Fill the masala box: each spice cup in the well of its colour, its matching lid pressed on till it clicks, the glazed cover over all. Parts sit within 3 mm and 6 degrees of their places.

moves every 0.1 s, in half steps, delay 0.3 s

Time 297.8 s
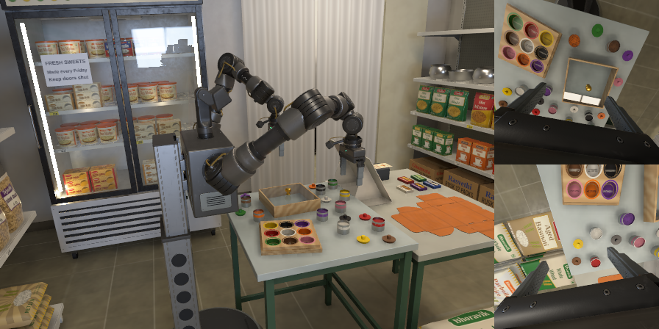C518 R591627574500600500476500597110e546549530 L527618649500600500475500597110e479522690

hold
R500496500 L500496500
R500490500e500490500 L500490500e500490500
R500478500e500478500 L500478500e500478500
R498468500e500466500 L498468500e502466500
R498458500e500460500 L498458500e500460500
R500448500e498454502 L500450500e496456500
R500448500e496454502 L500448500e494456501
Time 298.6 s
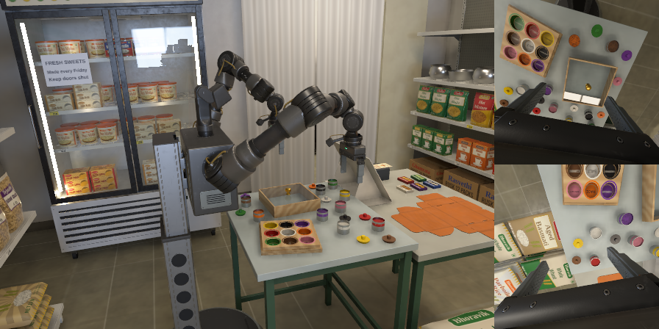C518 R591622574500600500476500597110e546545530 L527614649500600500475500597110e479518690

R500452500e498454502 L500452500e496456500
R500458500e500458500 L500456500e500458500
R500458500e500458500 L500458500e500458500
R500460500e502460500 L500460500e502458500
R500458500e500458500 L500458500e500456500
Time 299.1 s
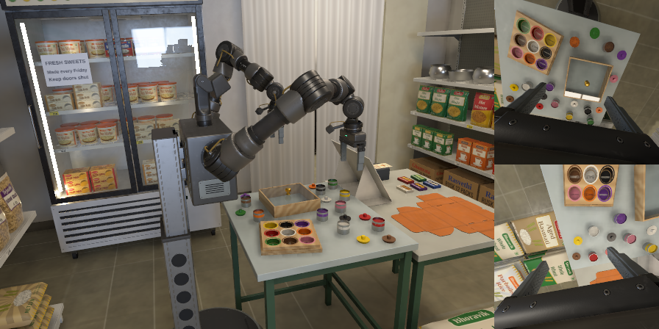C518 R591610574500600500476500597110e546533530 L527602649500600500475500597110e478507690

R500456500e500456500 L500456500e500456500
R500456500e500456500 L498456500e500456500
R498456500e500456500 L498456500e500456500
R498458500e500458498 L500458500e502458500
R500456500e500458500 L500458500e500458500
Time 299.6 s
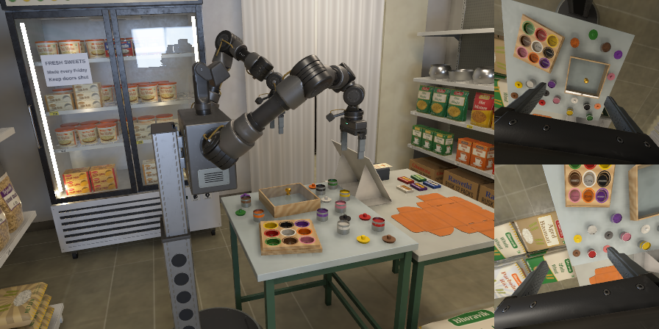C518 R591599574500600500476500597110e546522530 L527591649500600500475500597110e478496690

R500460500e500458500 L500460500e502458500
R500456500e500456500 L500456500e500456500
R500456500e500456500 L500456500e500456500
R500454500e500456500 L500454500e500456500
R500458500e500458500 L500458500e500456500
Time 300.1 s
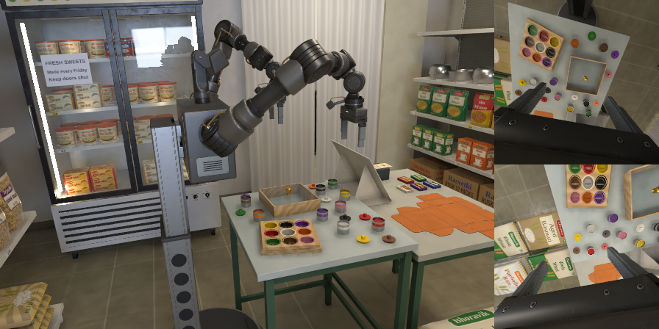C518 R591588574500600500476500597110e546511530 L527580649500600500475500597110e478484690

R500458500e500458500 L500458500e500456500
R500458500e500458500 L498458500e500458500
R500460500e500458498 L500460500e502458500
R498466500e504462498 L500468500e506460499
R498478500e504472496 L500478500e508468499
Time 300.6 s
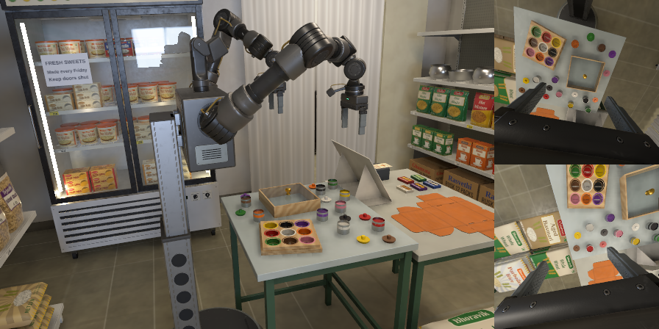C518 R591577574500600500476500597110e546500530 L527568649500600500475500597110e478473690

R500488500 L500488500e504484500
L500496500
hold
hold
hold
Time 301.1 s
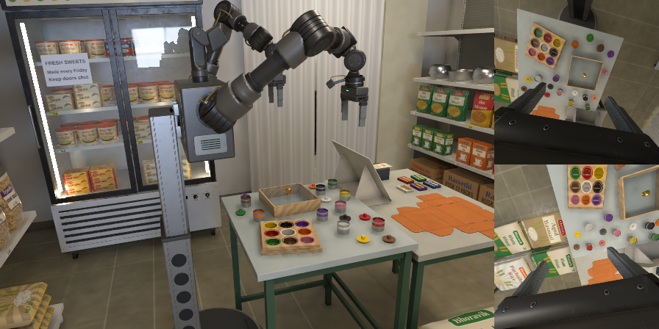C518 R591572573500600500476500597110e546494530 L527564649500600500475500597110e479467690

B500500502
B500500512
B500500529
R500500504 B500500546
R499498510 L499500508 B500500558
B500500565
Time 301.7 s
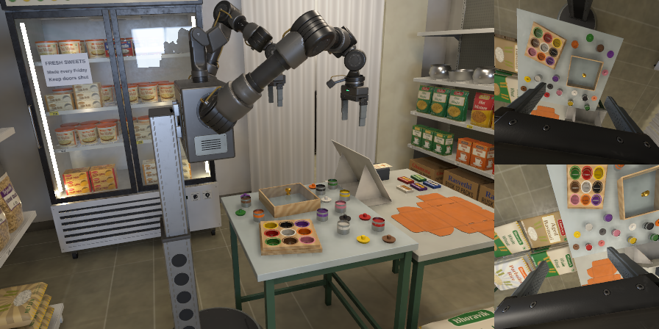C518 R592572577500600500473500596110e549494534 L526563650500600500473500596110e476467691

L497500506 B500500565
B500500558
B500500546
R501500492 B500500531
B500500514
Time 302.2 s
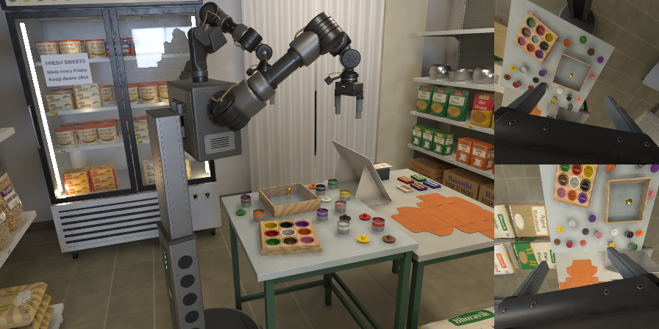C518 R594571612500600500453500588110e562494561 L514564669500600500453500588110e456467697

R503500494 B498500513
B494500527
R498500500 B491500545
B489499556
R489496509 B489499557
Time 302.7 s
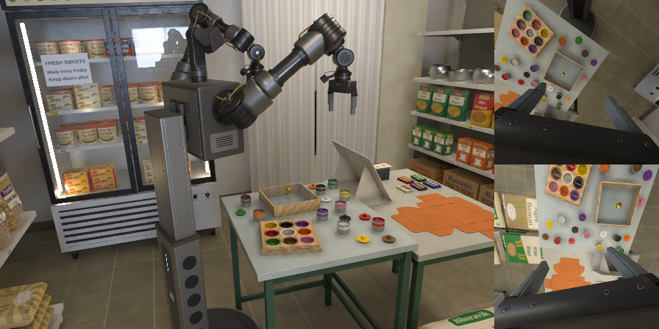C518 R593572626500600500444500583110e565494571 L507564675500600500444500583110e446467697

B490500550
B493500535
R509502491 B497500517
R513502489 L511500491
R509502493 L510500495
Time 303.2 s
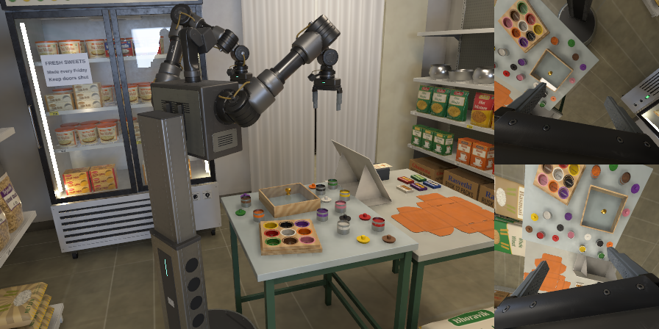C518 R580571652500600500430501571110e565494592 L487563684500600500429500571110e425467694

hold
hold
hold
hold
hold
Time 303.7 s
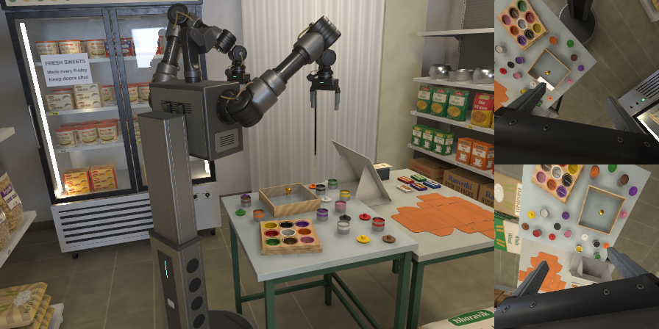C518 R581572653500600500429500570110e565494592 L487563683500600500428500570110e424467694

hold
hold
hold
R484516497500492500500 L487516511500494500500e500510524
R469536495500484500500 L476536522500486500500e501524552
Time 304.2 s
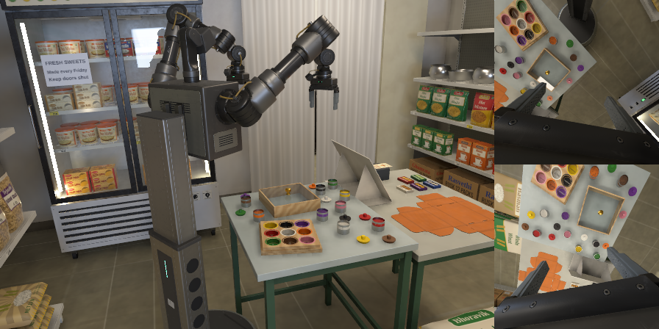C518 R581572653500600500428500570110e565494592 L487563684500600500428500570110e424467694

R453562490500474500500 L465560537500476500500e502544586
R443580487500466500460 L460576550500470500460e501560604
R434590484500462500460 L455588556500466500460
R432592484500462500460 L451590557500466500460
R430590482500462500471 L449588555500466500467e491560575
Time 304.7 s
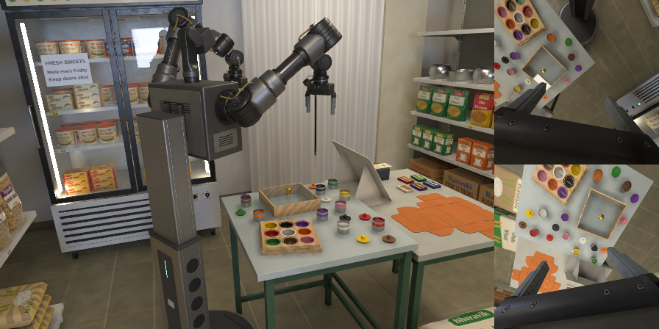C518 R573581651500600500420500559110e569499590 L481572689500600500420500561110e425475709

R428590480500462502500 L448586553500466500500e487572581
R430590480500462502500 L450586553500466500500e483584582
R432592482500460500500 L451590555502466500500e477594582
R434590484500462500500 L451588557502466500500e471602579
R432592484500462502500 L451588557500466500500e460610574
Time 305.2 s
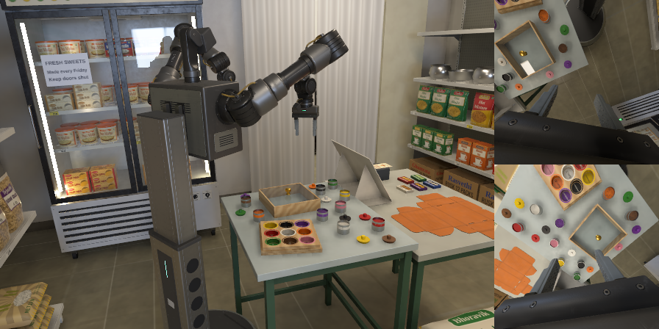C518 R556604647500600500404500529067e574509595 L469595703500600499406500534067e422493730

R430592482500462502500 L451588555500466500500e453608562
R430590480500460500500 L450588553502466500500e448606551
R432588480500460500500 L450586553502466500500e443602541
R432590480500462500500 L451588555500466500500e437594532
R432590482502462500500 L453588554500466500500e436594522
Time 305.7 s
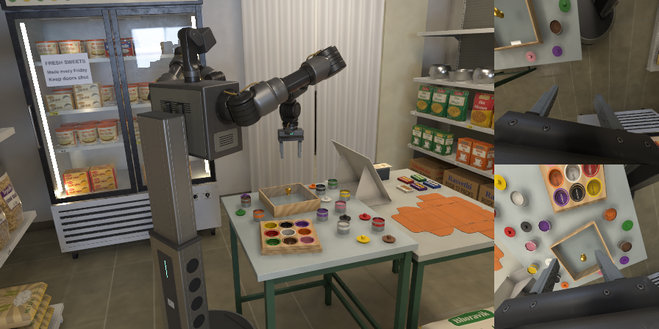C518 R538629642500600500400500494067e574525611 L457618717500600499400500504067e411520748

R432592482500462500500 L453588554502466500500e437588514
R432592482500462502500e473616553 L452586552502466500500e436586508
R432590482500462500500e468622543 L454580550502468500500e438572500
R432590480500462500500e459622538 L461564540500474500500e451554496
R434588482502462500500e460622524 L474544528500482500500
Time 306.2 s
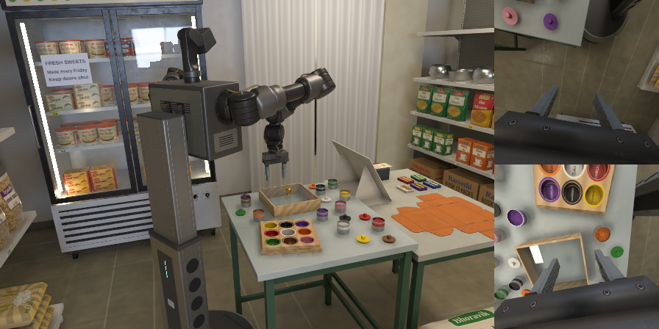C518 R521652638500600500408500460067e568549628 L444641732500600500404500473067e395544754

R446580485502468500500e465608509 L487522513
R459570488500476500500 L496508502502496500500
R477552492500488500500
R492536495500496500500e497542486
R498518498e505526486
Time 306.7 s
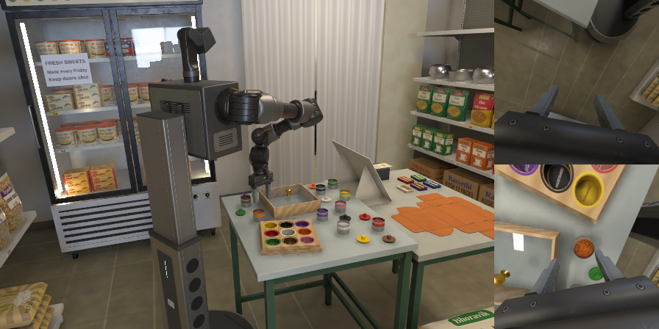C518 R505674634500600500425500434067e558578634 L437654740500600499410499457067e388552753

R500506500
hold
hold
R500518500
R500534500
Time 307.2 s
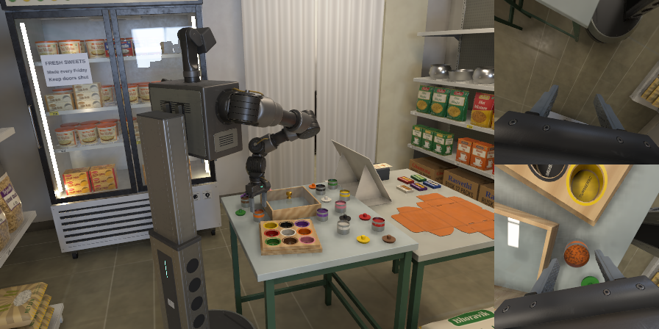C518 R503681633500600500428500431067e557584632 L437654739500600500410500457067e388552753

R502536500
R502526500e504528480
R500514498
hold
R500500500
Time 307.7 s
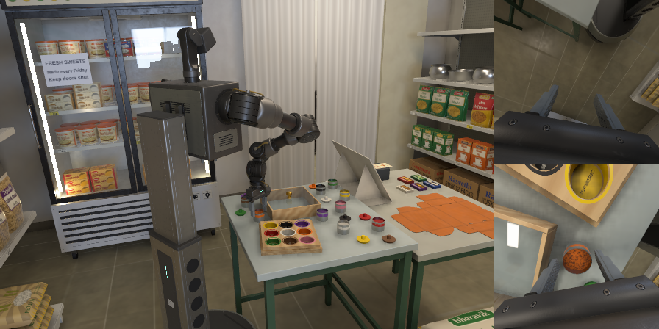C518 R503687633500600500428500431067e557589629 L437654739500600500410500457067e388552753

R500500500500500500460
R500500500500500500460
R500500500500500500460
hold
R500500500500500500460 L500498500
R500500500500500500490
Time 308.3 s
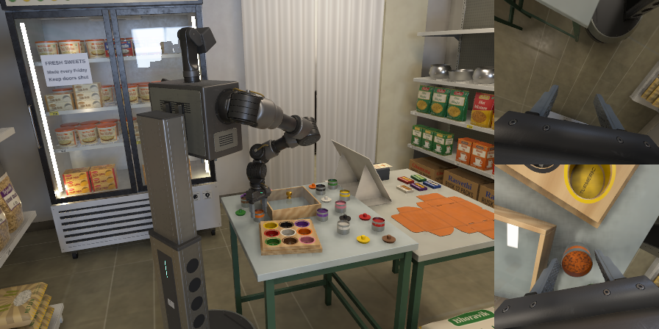C518 R503688633500600500428500431053e557590628 L437654739500600500410500457067e388552753

R502496500500500500490
R505480493500500500490
R515462485
R535448467
R557446445
R572458429
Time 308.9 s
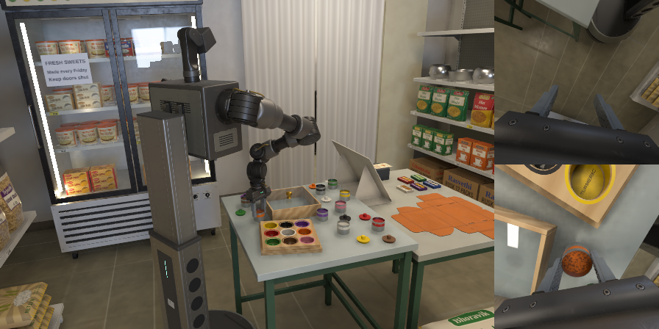C518 R504686632500600500428500431051e559588628 L437654739500600500410500457067e388552753

R579472423e582484382
R581478422
R581478422
R581478422
R579480423
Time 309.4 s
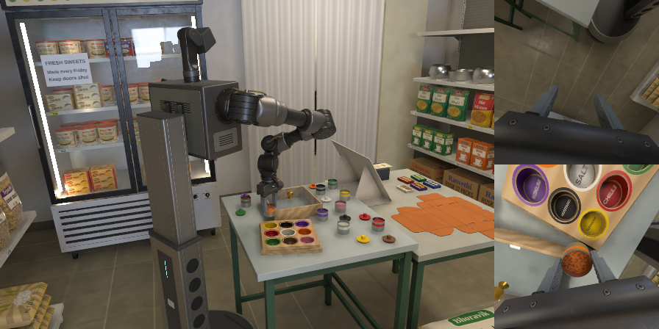C518 R520675617500600500428500431051e577580605 L437654739500600500410500457067e388552753

R579484421
R577490423e510478320
R567502436502500500500e494486346
R550512449
R530520473
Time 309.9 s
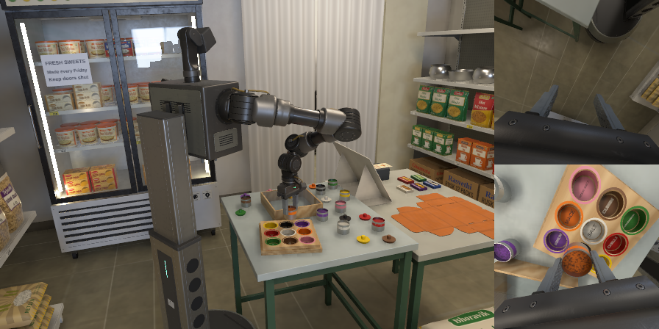C518 R540670597500600500428500431051e587572563 L437654739500600500410500457067e388552753

R511522491
R502516500
hold
hold
R500500498
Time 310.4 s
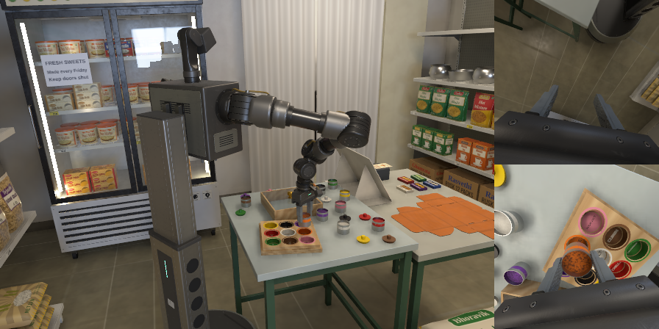C518 R549674588500600500428500431051e585572548 L437654739500600500410500457067e388552753

hold
R500510500
R498526500
R498538500
R500540500
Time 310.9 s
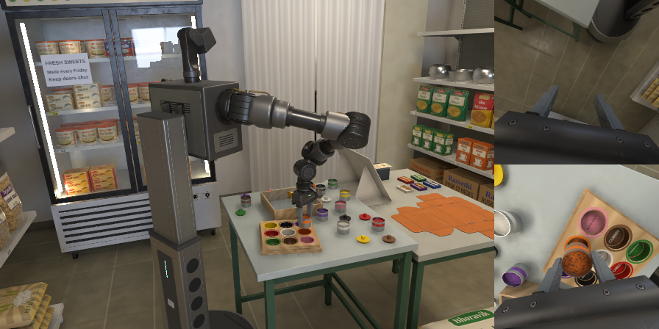C518 R549675588500600500428500431051e585572548 L437654739500600500410500457067e388552753

R500536500
R500530498
R500524500
R500514500
R500506500500500500510
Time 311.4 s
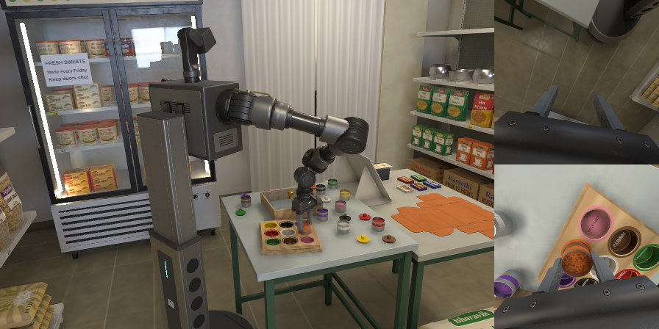C518 R549684588500600500428500431051e583578549 L437654739500600500410500457067e388552753

hold
hold
R500502500
R500490500
R500470500
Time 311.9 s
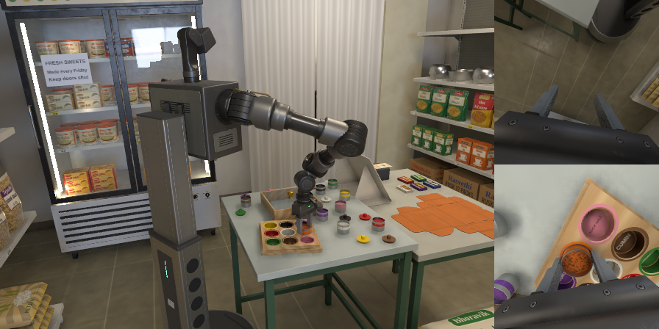C518 R549686588500600500428500431061e583580549 L437654739500600500410500457067e388552753

R514456503500498500500
R539452507500494500500
R569460510500490500506e507452483
R591472512498486500500
R606480513498484500500
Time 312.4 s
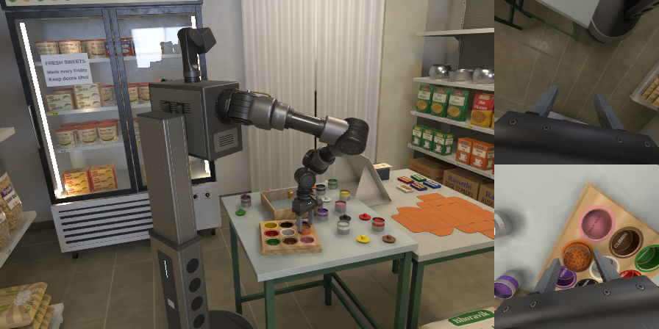C518 R551680588500600500428500430061e584574547 L437654739500600500410500457067e388552753

R608484515500484500500
R608486515500484500500
R610490514500484500500
R610494514500484500500
R610498514500484498500e509490531
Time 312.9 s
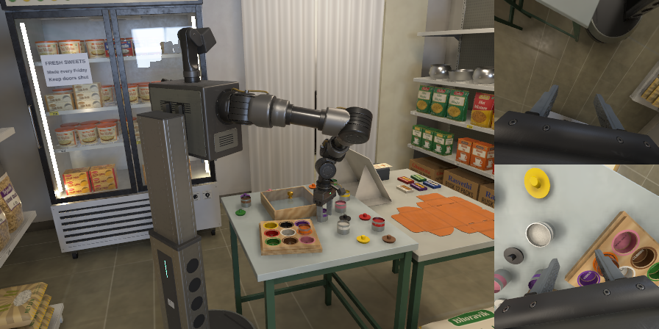C518 R576674591500600500438500422067e585566544 L437654739500600500410500457067e388552753

R608500517500484498500e510492541
R610504516500484498500e508498549
R608508515500486500500
R606512513500486498500
R593518512500486498500
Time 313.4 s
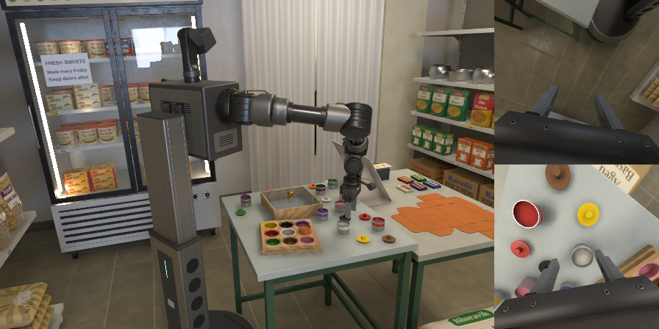C518 R604673595499600500450500413067e587564553 L437654739500600500410500457067e388552753

R575524511500488498500
R551528508500492498500
R524528502
R508522499
hold
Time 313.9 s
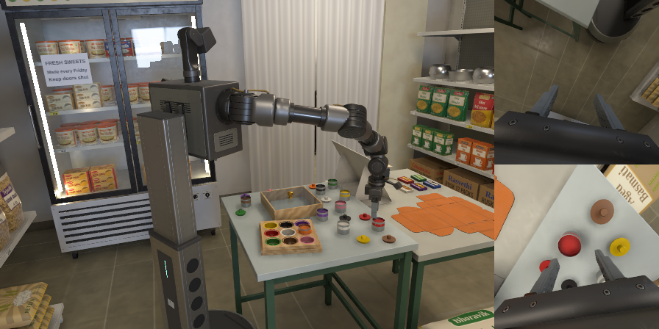C518 R627677598499600500461500408067e587571570 L437654739500600500410500457067e388552753

hold
hold
hold
R500520502
R500538502
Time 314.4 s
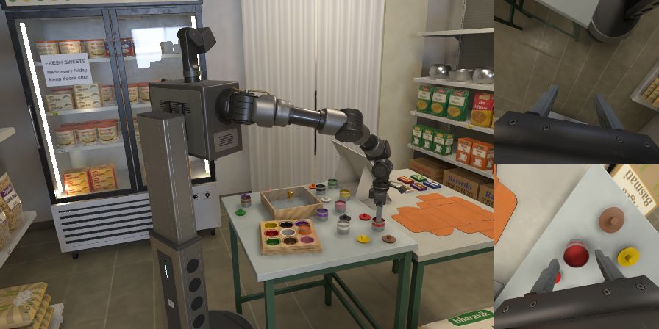C518 R629681598500600500462500408067e587573572 L437654739500600500410500457067e388552753

R498538500
R500526500
R500514500 L500500500
hold
R500498500
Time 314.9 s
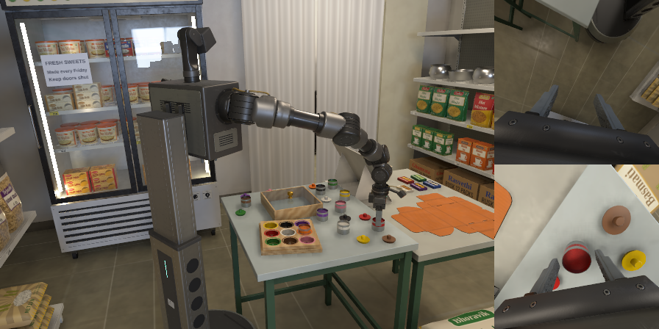C518 R629687598500600500461500408067e585579576 L437654739500600500410500457067e388552753

R500498500500500500460
R500500500500500500460
R500500500500500500460
R500500500500500500460
R500498500500500500460
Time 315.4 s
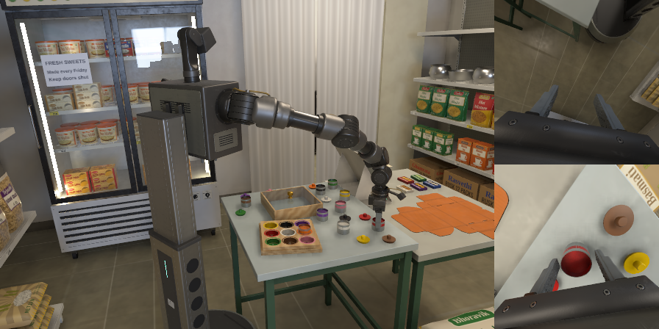C518 R629688598500600500461500408067e585580576 L437654739500600500410500457067e388552753

R500498500500500500490
R498496500500500500490
R490484503500500500490
R476468506
R445456513
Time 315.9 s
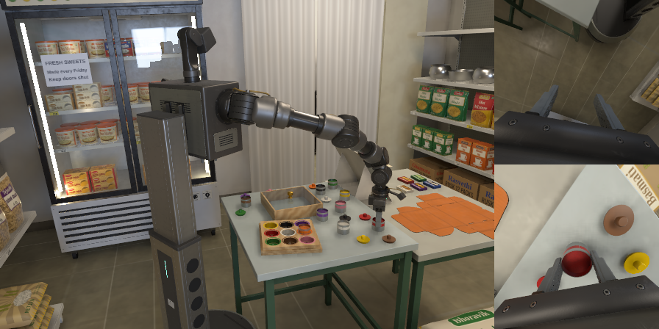C518 R629688598500600500461500408051e585580576 L437654739500600500410500457067e388552753

R417452517
R402452523e507452443
R398458523e504462459
R394470525e502476476
R392482526e501488490
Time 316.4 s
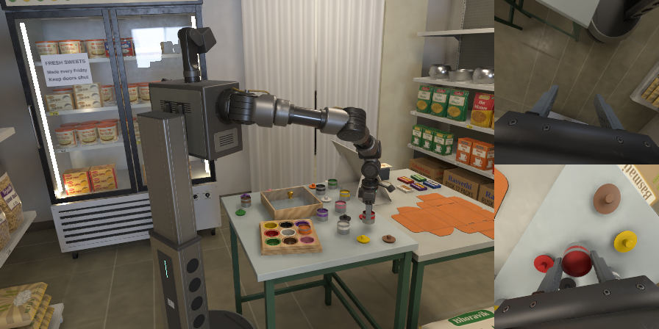C518 R614678602501600500461500408051e587569563 L437654739500600500410500457067e388552753

R390492526
R390496524
R390496526
R388496526
R390496526
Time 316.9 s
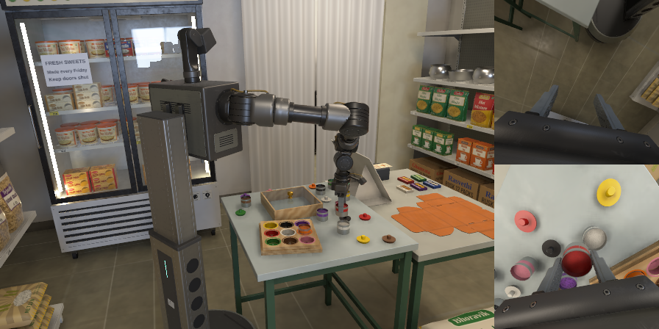C518 R587673609501600500461500408051e588566561 L437654739500600500410500457067e388552753

R390494526e499512554
R390492526
R392490526
R392492526
R390494526
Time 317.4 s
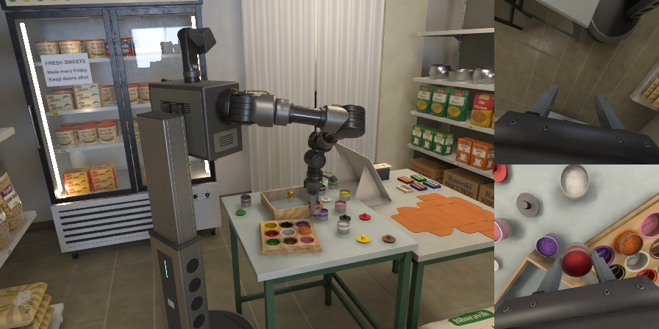C518 R559672616500600500461500408051e587570573 L437654739500600500410500457067e388552753

R390498526e470526611
R392498526e458526618
R394500525e450530617
R396502523e440528616
R417502517e443514599
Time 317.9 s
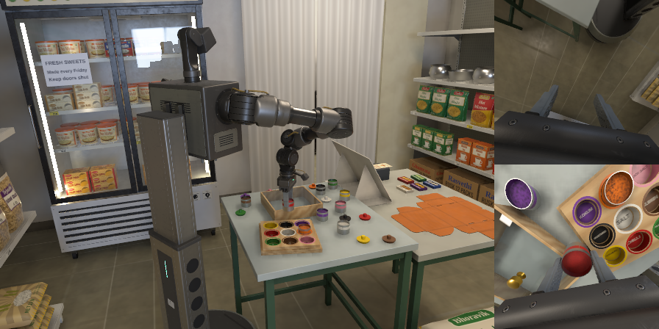C518 R531671622500600500461500408051e581577599 L437654739500600500410500457067e388552753

R445500513e455494576
R472500506e476490542
Re491492517
R500500498500500502500
hold
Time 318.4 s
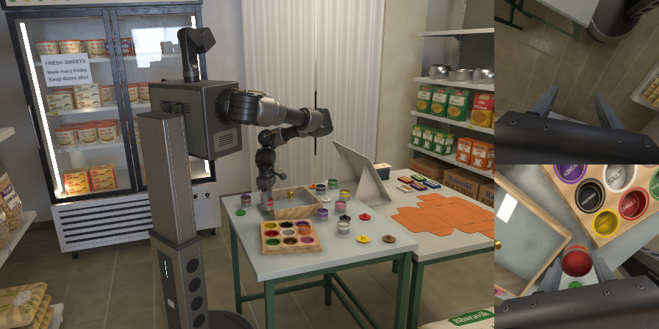C518 R512671627501600500461500408051e568579621 L437654740500600500410500457067e388552753

hold
B500500497
B500500486
B500500470
B500500456
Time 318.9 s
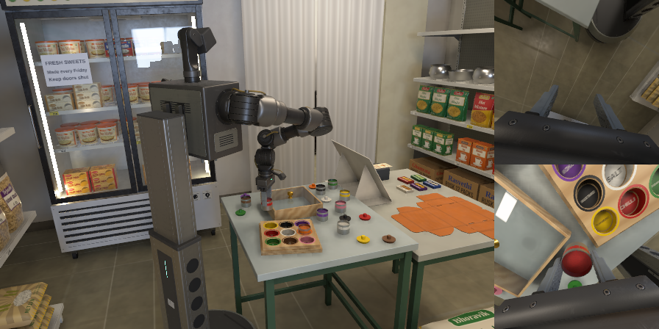C518 R512671627500600500461500408051e569579621 L437654739500600500410500457067e388552754

L508498497500502500500 B500500445
R504500496 B500500436
B500500430
B500500428
B500500430
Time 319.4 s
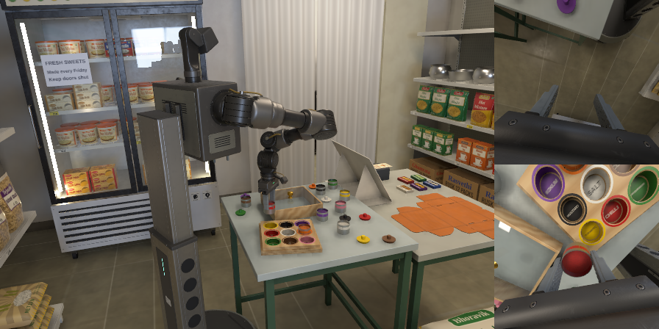C518 R516671613500600500446500416051e570579598 L462654737500600500404500474067e415552759

B500500435
L500500498 B500500445
R498500500 B500500456
B500500470
L496500502 B500500485
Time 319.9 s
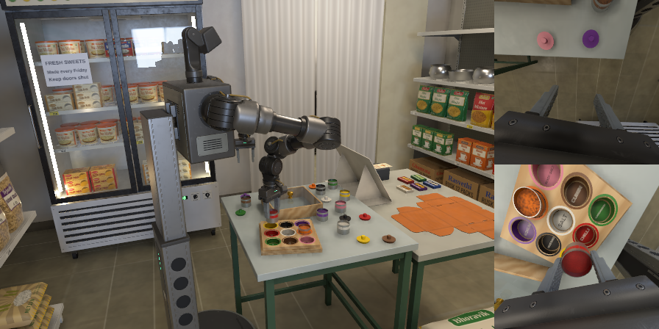C518 R516671593500600500427500432051e565579564 L494654726500600500400500498067e454552760

R498498504 L494500505
hold
hold
hold
hold
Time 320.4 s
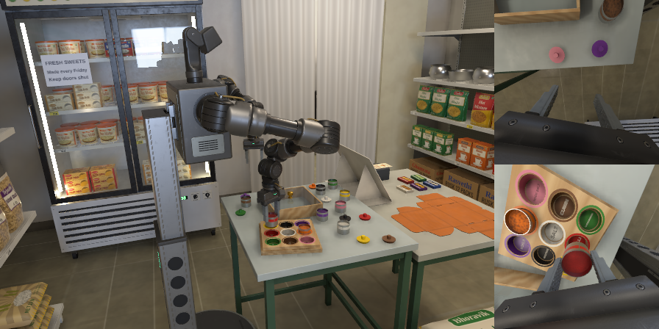C518 R515671588500600500423500436051e562579557 L501654723500600500400500504067e463552758

R500508496
R499514494
R499516492
R501514494
R502508496
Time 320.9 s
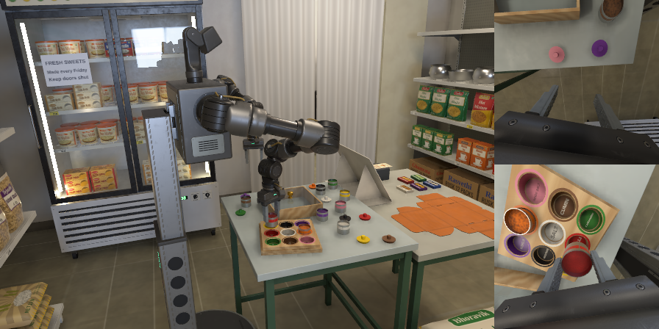C518 R515673588499600500423500436051e562580556 L501654723500600500400500504067e463552758

hold
hold
hold
R500518500
R500536498
R500544498
